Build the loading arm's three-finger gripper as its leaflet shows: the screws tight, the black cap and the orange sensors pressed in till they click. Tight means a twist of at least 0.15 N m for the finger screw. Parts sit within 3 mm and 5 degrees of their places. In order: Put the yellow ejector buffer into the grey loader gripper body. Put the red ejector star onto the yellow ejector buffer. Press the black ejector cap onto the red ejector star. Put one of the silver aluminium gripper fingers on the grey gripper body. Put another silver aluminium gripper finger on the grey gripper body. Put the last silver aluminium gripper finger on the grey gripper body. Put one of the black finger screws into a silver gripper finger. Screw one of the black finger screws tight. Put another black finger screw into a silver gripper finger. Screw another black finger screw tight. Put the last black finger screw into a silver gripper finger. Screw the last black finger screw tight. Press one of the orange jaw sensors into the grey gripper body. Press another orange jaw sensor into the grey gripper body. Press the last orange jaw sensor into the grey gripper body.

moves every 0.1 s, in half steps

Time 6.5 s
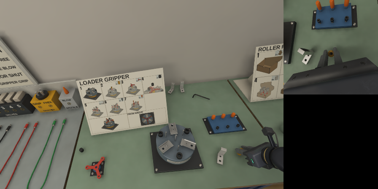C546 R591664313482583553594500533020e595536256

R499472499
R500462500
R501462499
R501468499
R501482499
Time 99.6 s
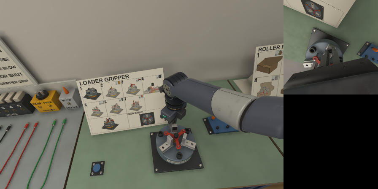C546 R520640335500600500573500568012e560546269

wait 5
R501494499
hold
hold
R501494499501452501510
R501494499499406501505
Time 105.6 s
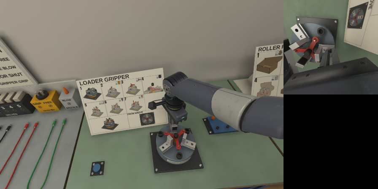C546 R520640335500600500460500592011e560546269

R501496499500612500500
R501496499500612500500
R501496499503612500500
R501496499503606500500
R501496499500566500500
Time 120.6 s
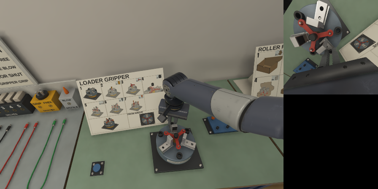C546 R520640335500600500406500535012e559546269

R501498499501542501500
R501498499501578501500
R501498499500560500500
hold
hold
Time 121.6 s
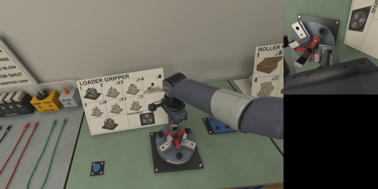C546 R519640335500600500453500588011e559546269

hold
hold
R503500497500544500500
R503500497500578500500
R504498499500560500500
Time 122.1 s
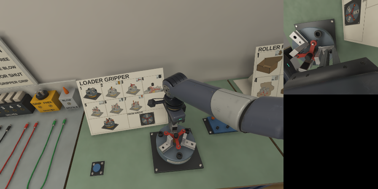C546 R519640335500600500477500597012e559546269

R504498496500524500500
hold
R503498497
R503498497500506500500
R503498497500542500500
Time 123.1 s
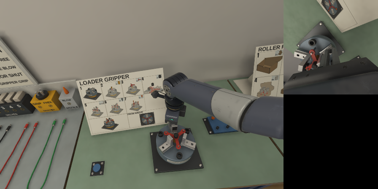C546 R520640335500600500532500595012e560546269

R502498496500542500500
R502498496500578500500
R502498496500558500500
R502498496500524500500
hold
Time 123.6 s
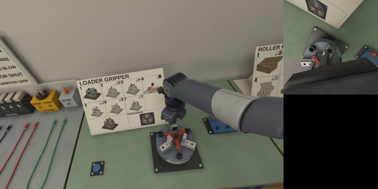C546 R520640335500600500564500576012e560546269

hold
R500498497499500501510
R500498497499500501506
hold
hold
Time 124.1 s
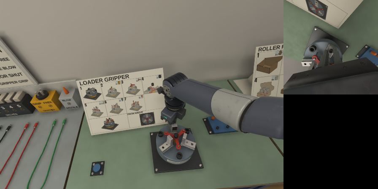C546 R519640335500600500565500576018e560546269

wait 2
R504484502500498500500
R512470508503490500508
R531470526507466502500
R552480542508442503500
R570494548507428502500
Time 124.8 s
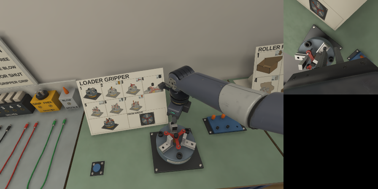C546 R524636339499600503551498586026e563544269

R580504541507422499500
R586512530504422496500
R588516523503422495500
R590522516502420493500
R589524512500420494500
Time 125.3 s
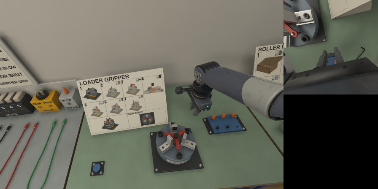C546 R548639348498600506474494596026e572544272

R588528505500420494500
R588530499500420494500
R588530493497420494500
R588530488497418494500
R586532482496418496500
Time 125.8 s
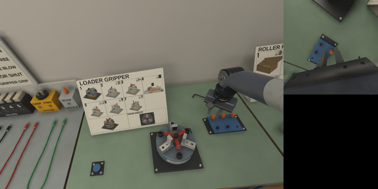C546 R570647348499600504419497559026e581544274

R581530476496422496500
R569526473496434498500
R554520473496446498500
R536512481497462500500
R521506487499478499500
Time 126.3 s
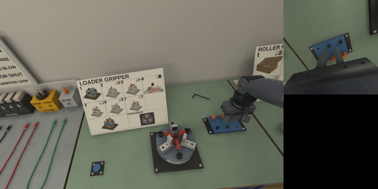C546 R588654342499600500400499499026e588544274

R509502492499490499500
hold
hold
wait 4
R500500500
hold
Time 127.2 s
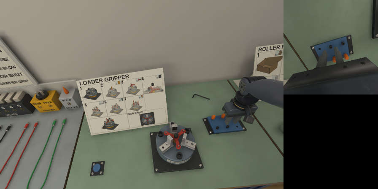C546 R589655341500600500400500494026e588544274

hold
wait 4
R500514497
R503530497
R503536497
R501532499
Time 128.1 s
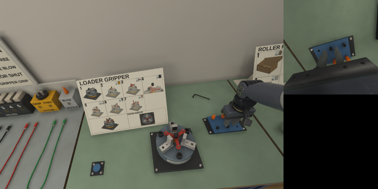C546 R590660341500600499400500494026e588546277

R500526500
R500518497
R500508497
hold
hold
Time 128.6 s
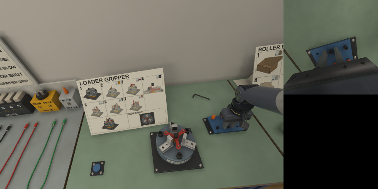C546 R589664341500600500400500494026e588548280

R501498499500500500474
hold
hold
hold
hold
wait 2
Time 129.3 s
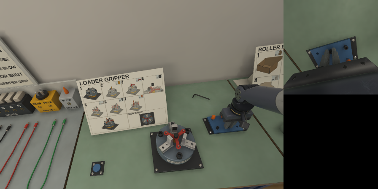C546 R590664341500600499400500494012e588548279

R501492499
R501482499
R500470500
R500462500
R500462497
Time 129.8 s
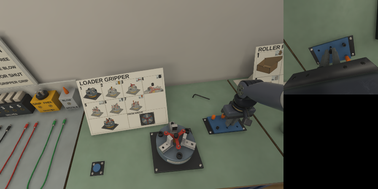C546 R589658341500600500400500494012e588546277

R500466497
R501480499
hold
hold
hold
R489486494503484500500
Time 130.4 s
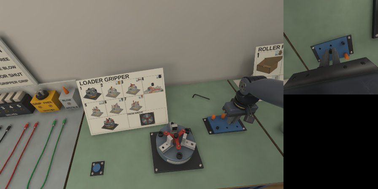C546 R590654341500600499400500494012e588544274

R474468489506464500500
R459452481506444500500
R447440477507428499500
R436434474509418498500
R431432471509412498500
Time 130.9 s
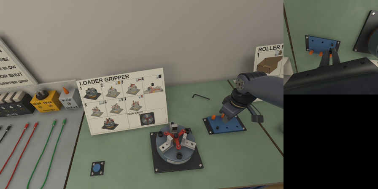C546 R577641337500600506418503443012e584537262

R429434469507408496500
R427436469510408496500
R424440469510408496500
R424444469510408493500
R421448469510406493500
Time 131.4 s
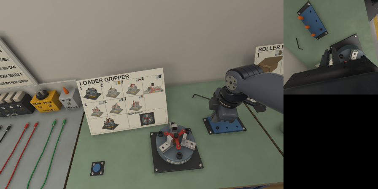C546 R557625329496599514491514401012e580532246

R420452467510406493500
R420456467510408493500
R415462466509408492500
R414470464508406490500
R411478464508406490500
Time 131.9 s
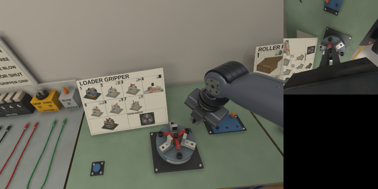C546 R534614320491598517571519432012e579531239

R411492464506406489500
R414508464502408487500
R422530468498412486500
R431550471494414484500
R450562478491424484500
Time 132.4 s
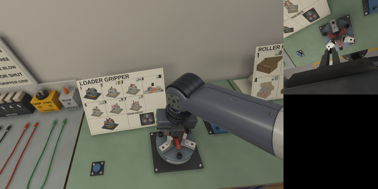C546 R511619311492599510599507509012e569534245

R471564486488438484500
R488554492489454488500
R496540496492470494500
R500526497497484497500
R501520499
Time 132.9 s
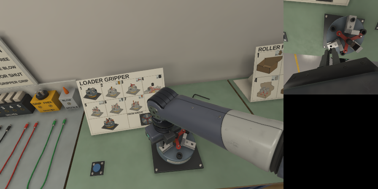C546 R507632309500600500589500546012e560538253

R501514499500500500500
R504508499
R503502500
hold
R501498499
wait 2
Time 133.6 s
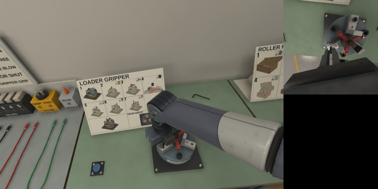C546 R507634309500600500589500546012e559539253

hold
R503498500
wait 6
R504502499
R506506500499500501500
R506506500
R503506500
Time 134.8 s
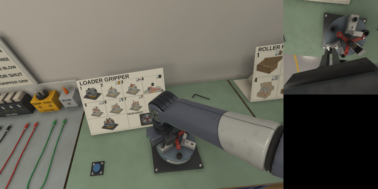C546 R507635309499600499589501546012e559539254

R501506499
R501508499
R504514499
R504520499
R503516500
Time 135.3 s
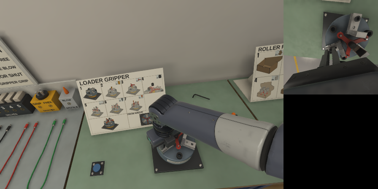C546 R507639309499600499589501546012e558540255

R501508499
R503502500
hold
hold
R503502500500550500500
R504502499500598500500
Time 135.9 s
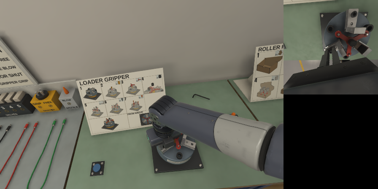C546 R507640309499600499597501523012e558540255

R504502499500618500500
R504502499501622499500
R504502499501620499500
R504502499500620500500
R504502499500620500500
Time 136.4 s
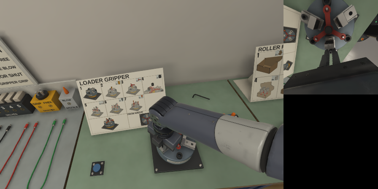C546 R507640309499600501572501430012e558540255

R503502497500620500500
R503502497500622500500
R503502497500622500500
R503502497500620500500
R503502497500620500500
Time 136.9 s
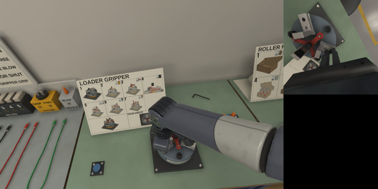C546 R507640309500600501459501409012e558540255

R503502497500622500500
R503502497500620500500
R501502499500620500500
R501502499500622500500
R501502499500622500500
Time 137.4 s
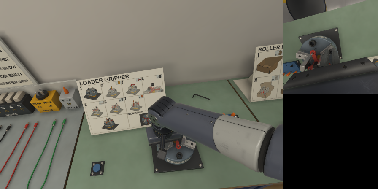C546 R507640309500600500400500497012e558540255

R501502499500620500500
R501502499500620500500
R501502499501620499500
R501502499501620499500
R501502499500620500500
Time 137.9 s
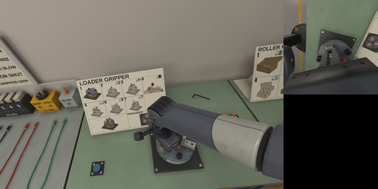C546 R507640309501600500453501588012e557540255

R503502500500620500500
R503502500500620500500
R503502500501620501500
R503502500501612501500
R503502500500572500500
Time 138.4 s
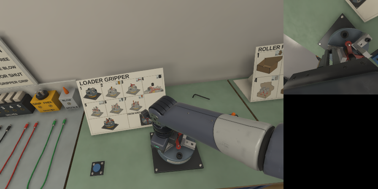C546 R507640309499600499553501585012e558540256

R503502500500526500500
hold
hold
R503502500501454499510
R503502500501408499505
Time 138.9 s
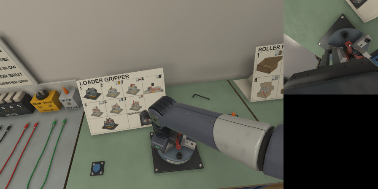C546 R507640309500600499546501589012e558540256

R503502500500390500500
R503502500500388500500
R503502500500386500500
R501500499500386500500
R503498497500386500500
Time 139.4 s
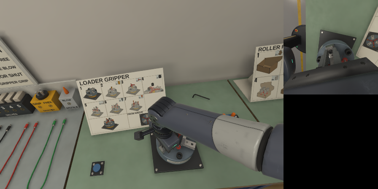C546 R507641309500600500438500578017e557540256

R503498497499388501500
R501498499499388501500
R503498500500386500500
R503498500500388500500
R501498499500388500500
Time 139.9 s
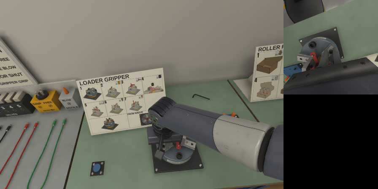C546 R507640309500600500401500485017e558540255

R501498499499388501500
R501498499499388501500
R503500500500386500500
R503500500500388500500
R501498499500388500500
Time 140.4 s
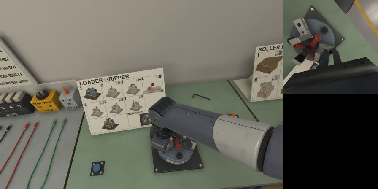C546 R507640309500600500464500407017e558540255

R501498499500388500500
R501498499500386500500
R503500500500386500500
R503498500500388500500
R504498499500390500500
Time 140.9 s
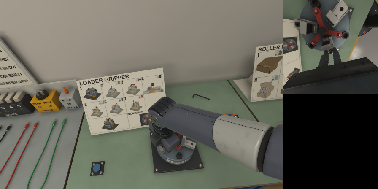C546 R507640309500600500563500423017e558540255

R501498499500388500500
R501500499500388500500
R501500499500388500500
R503498500500388500500
R503498500500388500500
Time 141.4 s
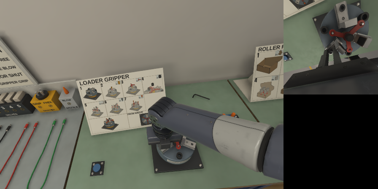C546 R507640309500600500600500506017e557540255

R501498499499404501483
R503498497500480500500
R504498499500564500500
R501498499500606500500
R501498499500614500500
